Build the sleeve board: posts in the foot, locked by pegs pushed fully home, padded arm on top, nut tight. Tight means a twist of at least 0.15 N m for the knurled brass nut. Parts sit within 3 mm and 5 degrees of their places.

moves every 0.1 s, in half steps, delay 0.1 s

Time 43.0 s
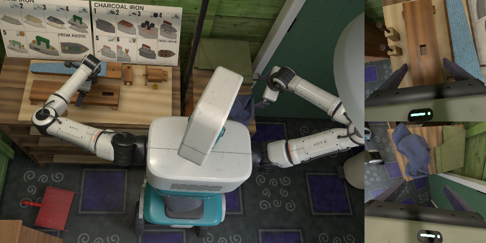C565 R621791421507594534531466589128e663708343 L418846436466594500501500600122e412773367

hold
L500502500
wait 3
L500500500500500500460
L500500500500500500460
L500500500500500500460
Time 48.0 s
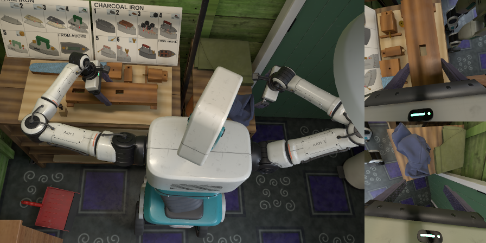C565 R620791421507594534531466589128e663708343 L457832429534594501503501400100e408765357

L503550499
L500532500501500498500
L498522499
L500512500
L501506498
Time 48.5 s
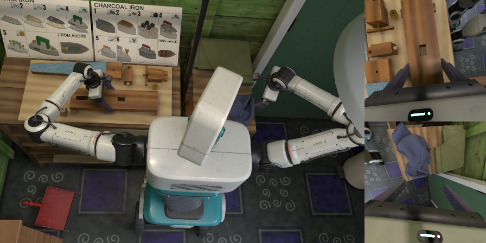C565 R621791421507594534531466589128e663708343 L457847429534594502503501400100e409769358

hold
L500498500
hold
hold
L500496500500496500500
hold
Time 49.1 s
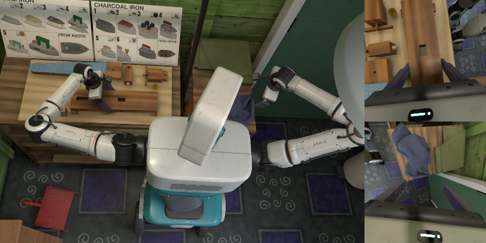C565 R621791421507594534531466589128e663708343 L457848429534594501503500400100e409769359

hold
hold
L500496500500496500500
hold
hold
hold
